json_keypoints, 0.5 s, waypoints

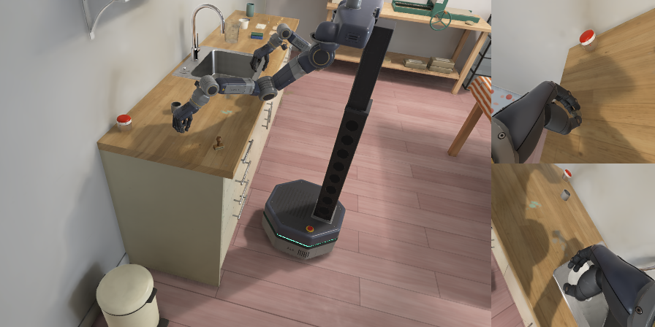R 460 -109 1036, 6 -7 -100, 76 65 0, 32, tips 15 23 125, 24 70 125, 6 70 125, -10 40 66, -22 39 59. L 560 536 971, 0 1 -100, -75 -66 -1, 9, tips 15 -31 124, 24 -56 125, 6 -55 125, -9 -41 61, -21 -40 55. Camera -134 1570 1805, 27 -72 -64, -91 -40 7
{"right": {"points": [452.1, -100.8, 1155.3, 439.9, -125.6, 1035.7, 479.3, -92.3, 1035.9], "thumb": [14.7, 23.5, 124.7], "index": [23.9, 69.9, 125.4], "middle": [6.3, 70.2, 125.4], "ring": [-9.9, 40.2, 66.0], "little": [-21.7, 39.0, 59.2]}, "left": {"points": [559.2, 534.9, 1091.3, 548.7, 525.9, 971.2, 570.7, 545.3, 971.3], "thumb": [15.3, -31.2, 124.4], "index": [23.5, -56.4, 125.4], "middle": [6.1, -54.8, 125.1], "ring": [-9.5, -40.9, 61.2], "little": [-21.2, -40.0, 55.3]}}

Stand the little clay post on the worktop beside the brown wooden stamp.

{"right": {"points": [452.0, -100.9, 1155.4, 439.5, -125.9, 1035.8, 479.6, -92.0, 1036.1], "thumb": [14.6, 23.6, 124.7], "index": [23.8, 70.0, 125.4], "middle": [6.3, 69.5, 125.3], "ring": [-9.5, 40.3, 66.2], "little": [-21.5, 38.9, 59.2]}, "left": {"points": [473.2, 460.0, 1086.2, 465.8, 452.4, 966.3, 480.6, 465.9, 966.2], "thumb": [15.9, -36.0, 123.5], "index": [23.0, -54.0, 124.6], "middle": [6.1, -53.8, 125.1], "ring": [-9.6, -40.2, 61.6], "little": [-20.9, -40.0, 55.3]}}
